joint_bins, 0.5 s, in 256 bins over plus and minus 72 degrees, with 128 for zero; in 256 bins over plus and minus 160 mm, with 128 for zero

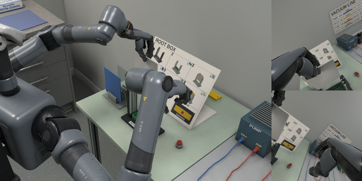R joints -32 72 77 123 -103 91 -154, 370 -445 315, 23 -8 -97, 90 -37 24, 54, tips 17 11 124, 27 81 125, 6 82 125, -13 40 66. L joints 103 15 -53 88 62 -92 79, 506 -233 360, 3 -19 -98, -97 25 -8, 0, tips 16 -39 123, 24 -55 125, 6 -55 125, -13 -42 57. Torso joints 599. Base. Camera -315 -785 943, 64 47 -60, 59 -81 0

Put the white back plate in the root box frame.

128 128 128 128 128 128 128 144 128 128 128 128 128 128 128 128 128 128 128 128 124 130 126 135 124 130 130 0 128 128 128 128 129 127 128 128 128 128 128 128 128 128 128 128
